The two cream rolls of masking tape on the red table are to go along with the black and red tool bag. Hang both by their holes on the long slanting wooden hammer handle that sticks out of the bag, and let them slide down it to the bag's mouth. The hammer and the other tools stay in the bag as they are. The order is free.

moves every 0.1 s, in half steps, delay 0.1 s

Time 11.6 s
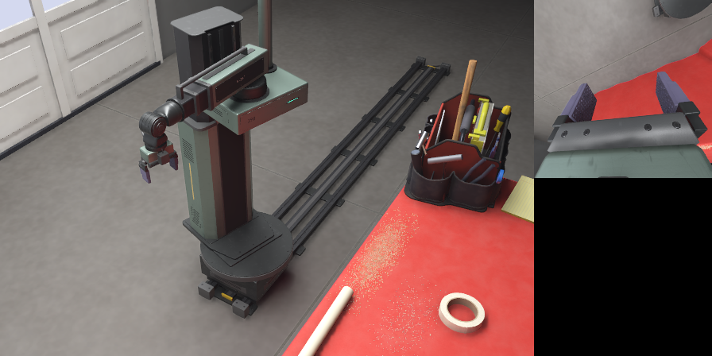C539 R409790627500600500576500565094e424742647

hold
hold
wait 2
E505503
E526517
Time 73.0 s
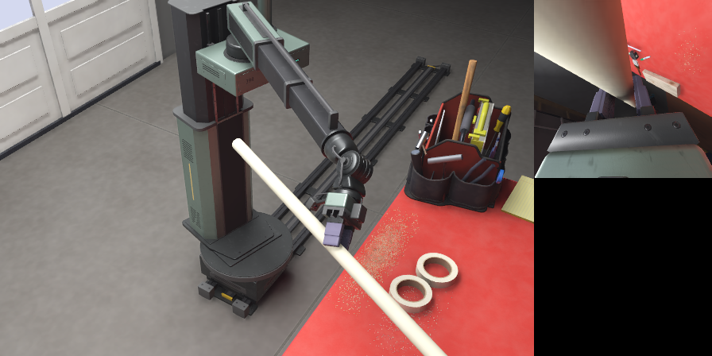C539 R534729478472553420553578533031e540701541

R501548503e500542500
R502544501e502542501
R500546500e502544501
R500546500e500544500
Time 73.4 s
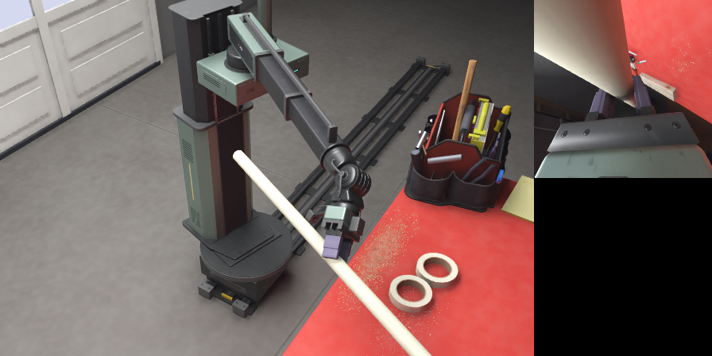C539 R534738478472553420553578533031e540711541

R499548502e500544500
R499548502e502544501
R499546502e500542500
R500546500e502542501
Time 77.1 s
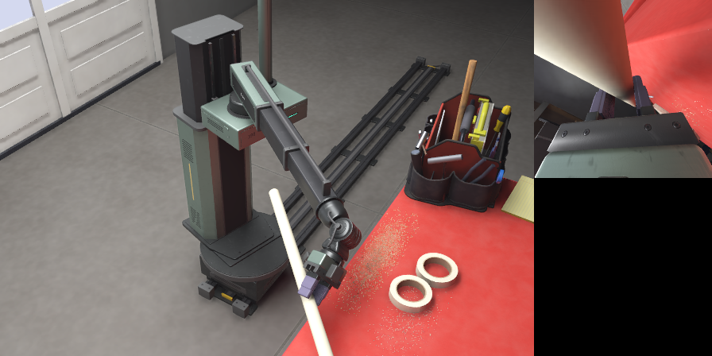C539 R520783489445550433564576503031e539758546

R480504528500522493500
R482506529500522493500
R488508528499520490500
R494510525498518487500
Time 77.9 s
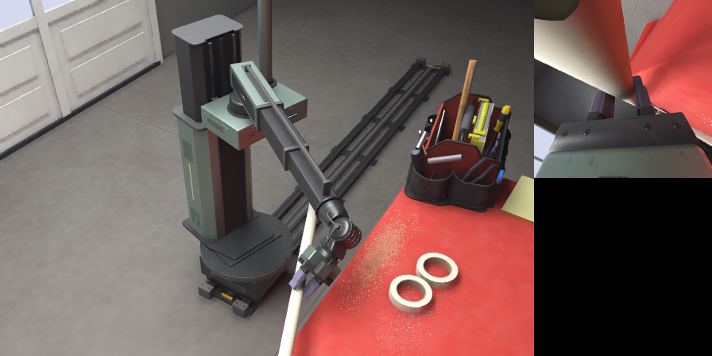C539 R516789499437562454575563482031e539758546

R515514507495512481500
R517514503494512480500
R521516501492510479500
R520514498492508479500
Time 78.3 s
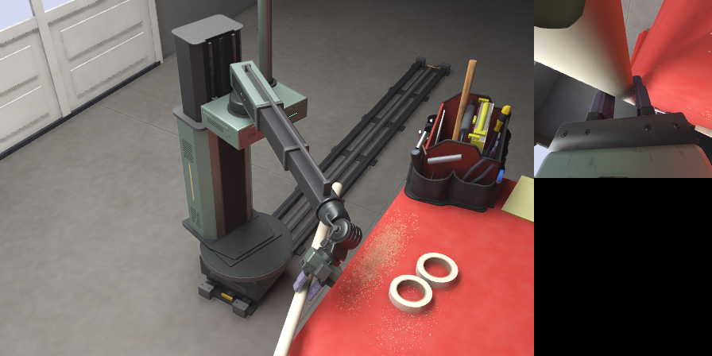C539 R519792501442570459581552473031e539758544

R521512497492508479500
R522510495489508479500
R523508493489508479500
R523508493489508479500
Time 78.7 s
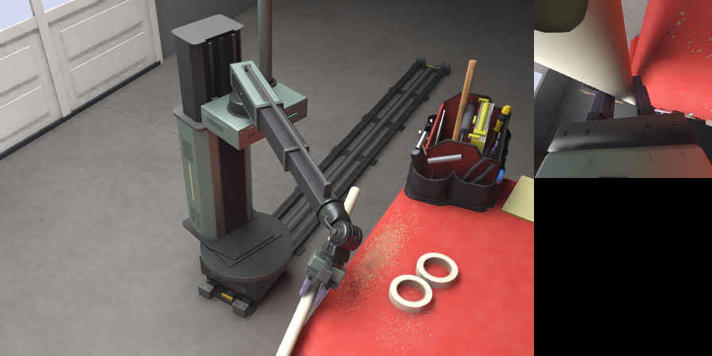C539 R524796500451578460586536464031e540758543

R524508491489508479500
R524506491489508479500
R524506491489508479500
R524506489489508479500
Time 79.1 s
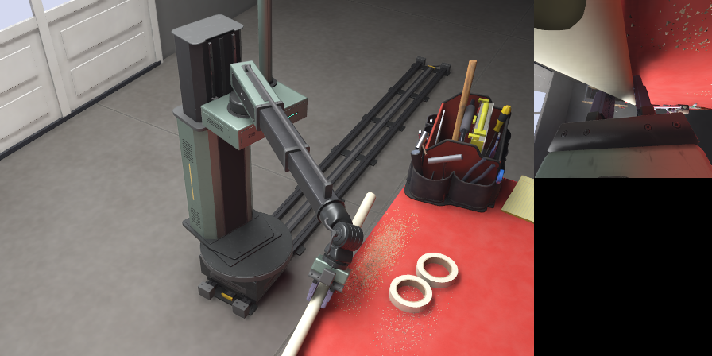C539 R530798497463582456588516455031e540758543

R522504488491510480500
R520502487493508481500
R518502490492508483500
R515502491494506487500
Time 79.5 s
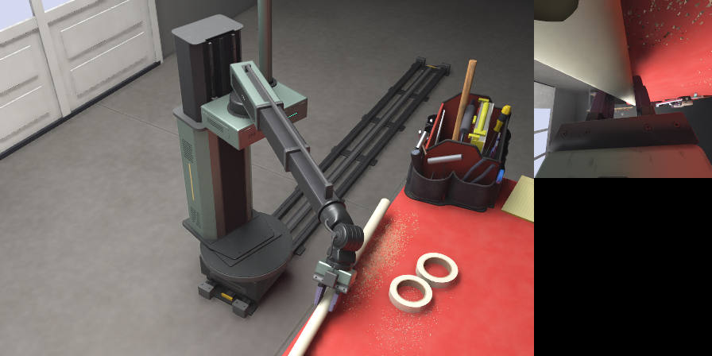C539 R534799495471583453586502450031e540758542

R511500493495506490500
R509500494496504491500
R505500496
R504500498499502497500
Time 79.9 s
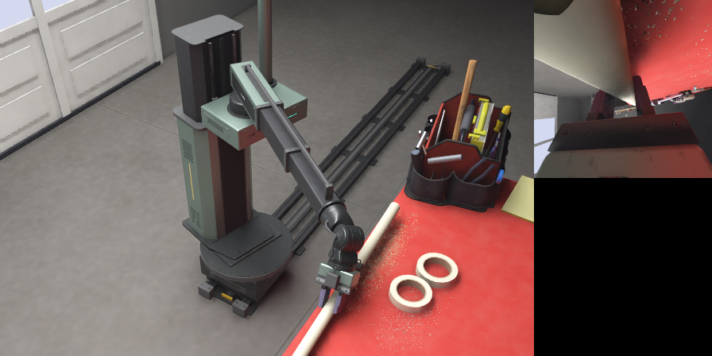C539 R537799493476583449584491447031e541758541

R502500501501502498500
hold
R499500502503502499500
hold
hold
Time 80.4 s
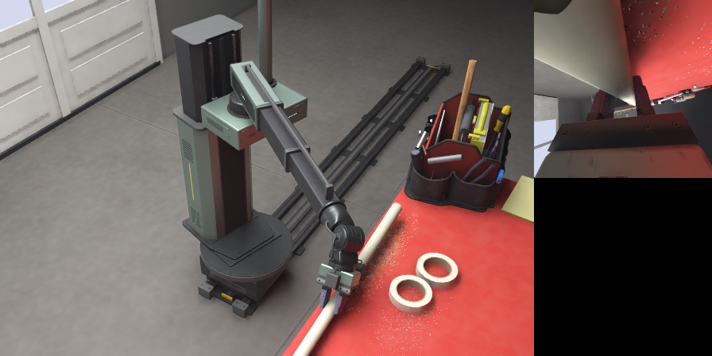C539 R537799493476583449584491446031e541758541

R500502500504502498500
hold
R501502503
hold
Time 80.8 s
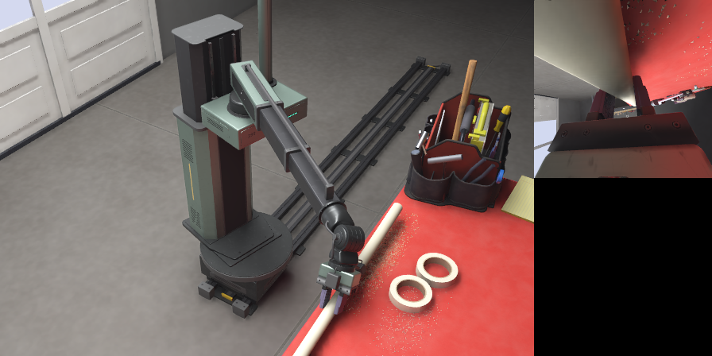C539 R537799493477583450584491446031e541758541

R502504504504502498500
R504506505507502497500
R505508508508502495500
R506508509509500494500
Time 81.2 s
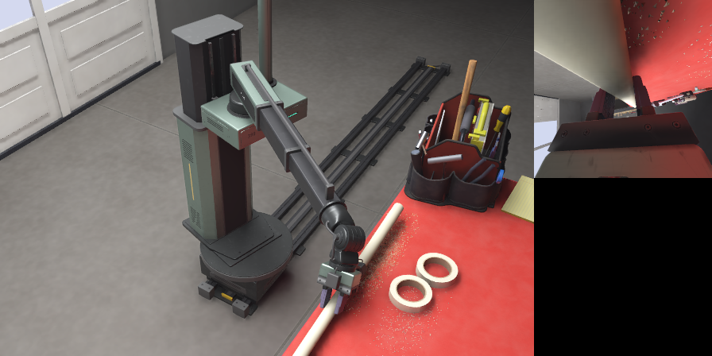C539 R538799493477584452583491445031e541758541

R509510512511500493500
R509510515512500491500
R511510516512500491500
R511512516515498491500
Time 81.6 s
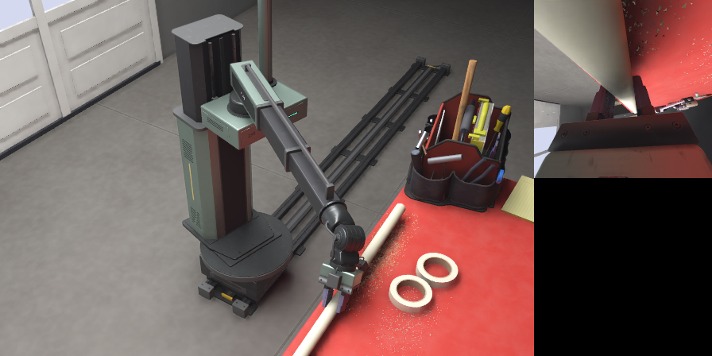C539 R540800496481588456583491445031e541758541

R513514517515498491500
R511512516515498491500
R511510516512498491500
R510510514511500493500
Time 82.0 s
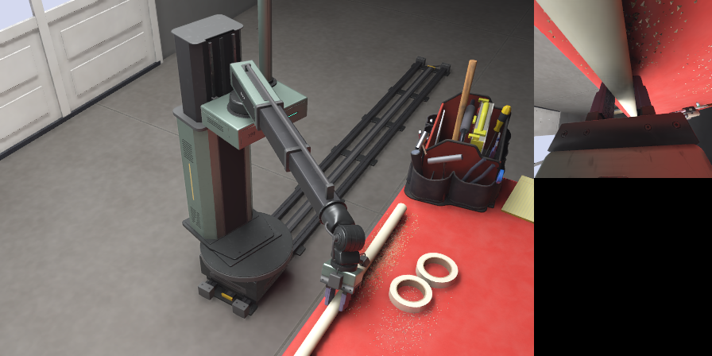C539 R542803499486592464583491446031e541758541

R507508511510498495500
R506506509509498494500
R505504508509500494500
hold
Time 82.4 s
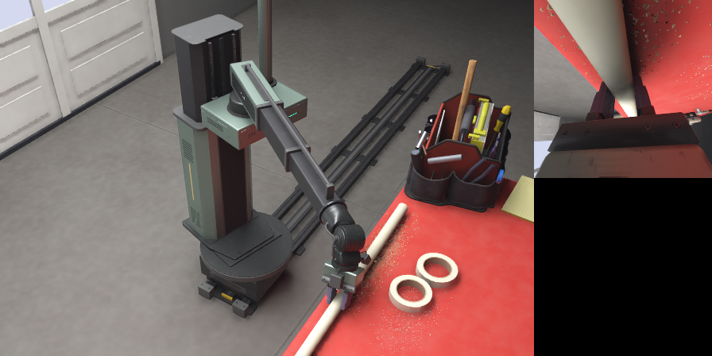C539 R544804501489594468584491446031e541758541

hold
R502504501505500496500
hold
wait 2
R499504502500500500517
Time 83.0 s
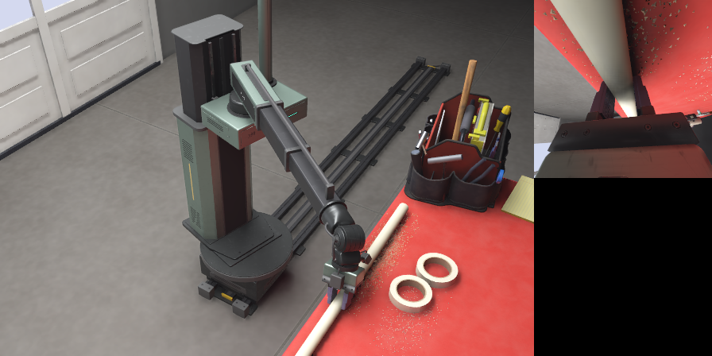C539 R544804501489594468584491446031e541758541

hold
hold
hold
hold
hold
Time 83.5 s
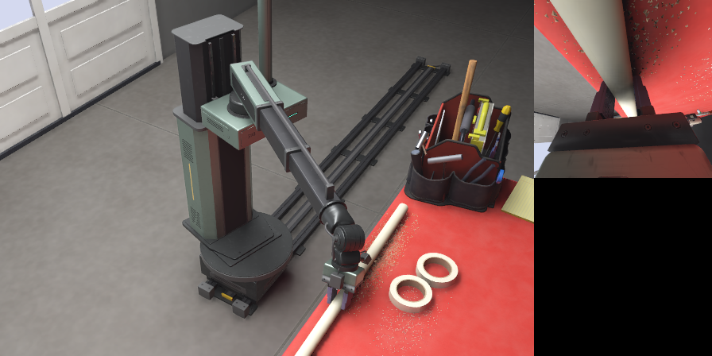C539 R544804502489594468584491446031e541758541

hold
hold
R504500505
R509500512
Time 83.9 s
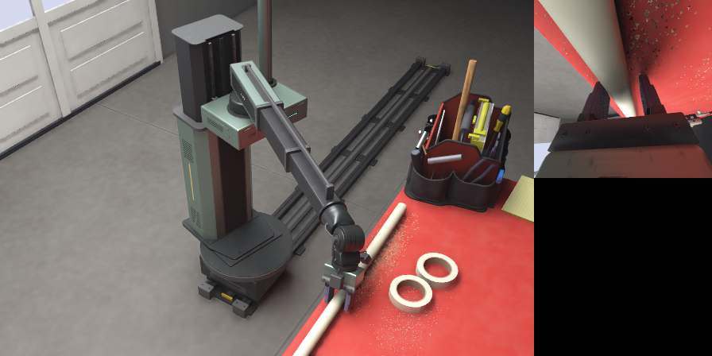C539 R544804502489594468584491446048e541758541

R518500528
R530500547498500499500
R541500563
R550500576497500498500
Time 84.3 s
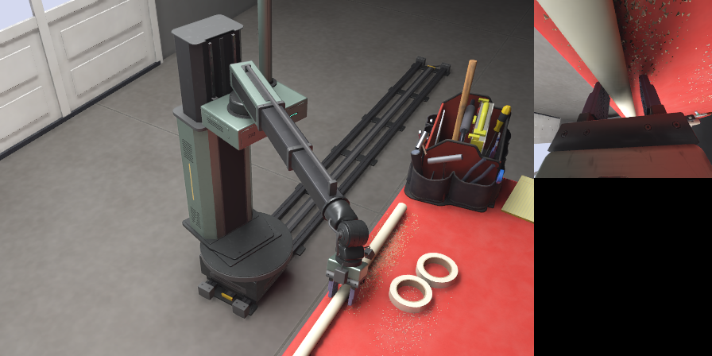C539 R549804510490594468583490446048e546758551

R556500584498500496500
R557498587498500496500
R558498585
R558500585499500497500
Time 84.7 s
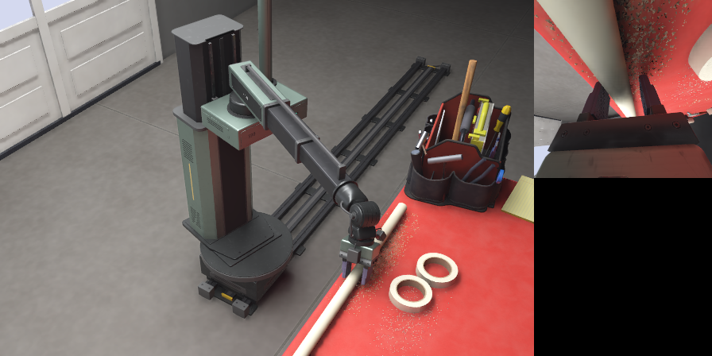C539 R561804528492593465583487446048e556758570

R558500585498500496500
R557498587
R557500587499500497500
R556500584499500497500
